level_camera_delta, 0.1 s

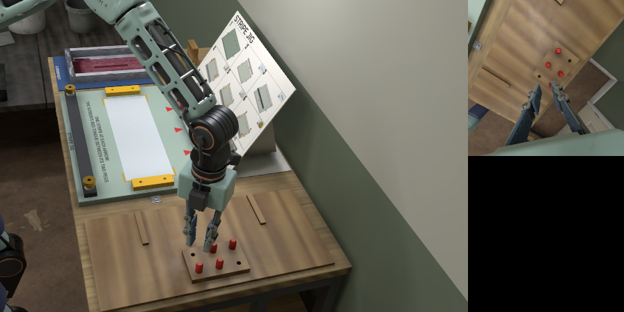R 29 843 758, -1 100 0, 94 1 -34, 26. Base. Camera 943, 7 63 77, 99 -12 0

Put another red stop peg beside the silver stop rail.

R502512479500500500500
